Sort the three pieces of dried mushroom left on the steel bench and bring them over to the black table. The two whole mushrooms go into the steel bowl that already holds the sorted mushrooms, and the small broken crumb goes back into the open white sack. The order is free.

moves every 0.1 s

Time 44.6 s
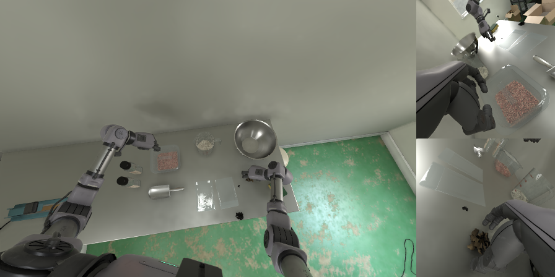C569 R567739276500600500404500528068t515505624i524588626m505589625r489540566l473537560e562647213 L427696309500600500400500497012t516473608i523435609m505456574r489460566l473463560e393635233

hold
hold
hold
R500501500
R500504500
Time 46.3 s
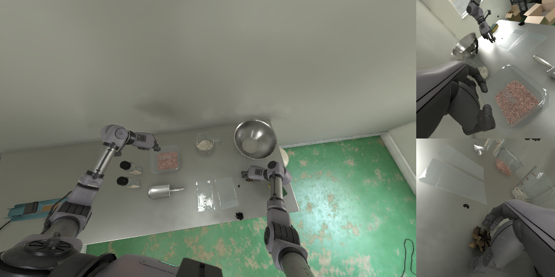C569 R567741277500600500404500528065t515507624i524587625m505587625r489540566l473537560e562647215 L427696309500600500400500497012t516473608i523435609m505456574r489460566l473463560e393635233

Rt500505500i500496500m500495500
Rt500505500i499495500m500495500
Rt500504500i500495500m500495500
Rt500504500i500495500m500495500
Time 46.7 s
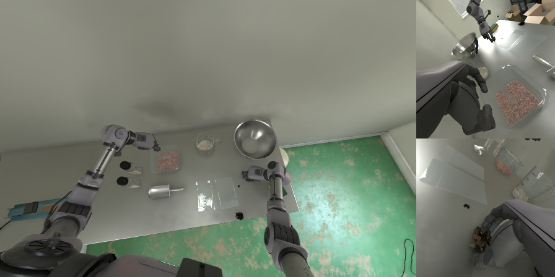C569 R567741276500600500404500528053t515513624i524581625m505581625r489540566l473537560e562647215 L427696309500600500400500497012t516473608i523435609m505456574r489460566l473463560e393635233

Rt500504500i500495500m500495500
Rt500504500i500495500m500495500
R500501500t500504500i500495500m500495500
Rt500499500i500495500m500500501
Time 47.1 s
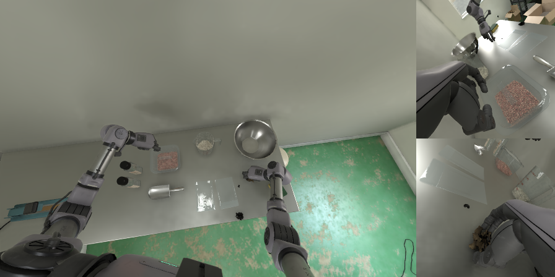C569 R567741277500600500404500528045t515516624i523576625m505576625r489540566l473537560e562647215 L427696309500600500400500497012t516473608i523435609m505456574r489460566l473463560e393635233

Ri500495500m500501500
R500502500t500503500i500499500m500499500
Rt500509499i500498499m500496499r500501498l500500498
R500501500r500500497
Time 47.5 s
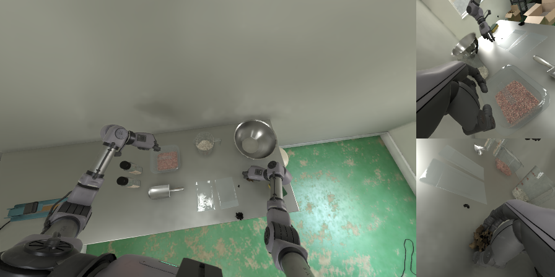C569 R567741277500600500404500528041t515517624i523573625m505574625r489540565l473537559e562647215 L427696309500600500400500497012t516473608i523435609m505456574r489460566l473463560e393635233

Rt500508499i500497499m500496499r500500497l500500497
Rt500505500i500497500m500497500r500500497
Rr500500497l500500498
Rt500504500i500497500m500497500r500500497l500500498
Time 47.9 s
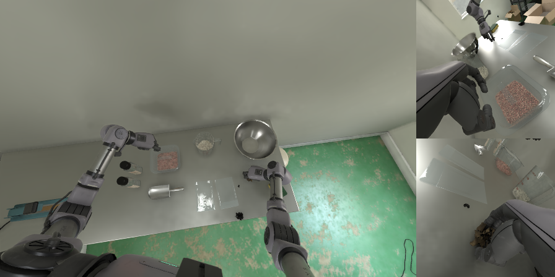C569 R567741277500600500404500528030t515524624i522569625m505570625r489540561l473537556e562647215 L427696309500600500400500497012t516473608i523435609m505456574r489460566l473463560e393635233

Rt500504499i500497500m500497500r500501497l500500498
Rt500505499i500497500m500497500l500501498
Rm500497500
Rt500503500i500498500r500501499l500501499
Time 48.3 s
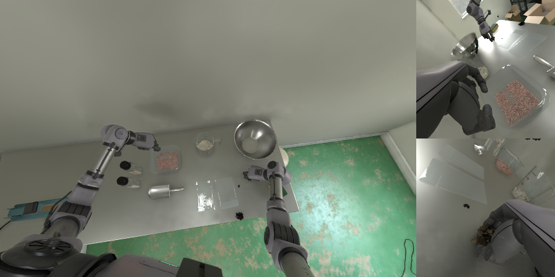C569 R567741277500600500404500528022t515529623i522566625m505566625r488541558l473538554e562647215 L427696309500600500400500497012t516473608i523435609m505456574r489460566l473463560e393635233

Ri500498500m500498500l500501499
Rt500503500i500497500m500498500
Rm500498500l500501499
Rt500503500i500497500m500498500
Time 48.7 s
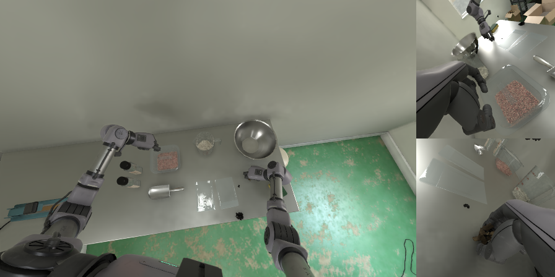C569 R567741277500600500404500528017t515532623i522564625m505564625r488542557l472539552e562647215 L427696309500600500400500497012t516473608i523435609m505456574r489460566l473463560e393635233

Rm500497500
R500501500t500503500i500497500
Rm500497499
Rt500503499i500497499
